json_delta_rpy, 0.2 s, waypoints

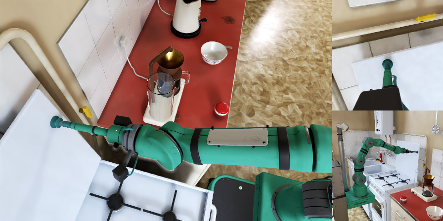R 849 41 387, 98 0 -18, -18 4 -98, 0. Camera 523 209 900, 11 -48 -87, -96 -26 3

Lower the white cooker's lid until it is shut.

{"arm": {"position": {"x": 1.2, "y": 0.0, "z": 1.5}, "rotation": {"roll": 0.1, "pitch": -0.2, "yaw": 0.0}}}
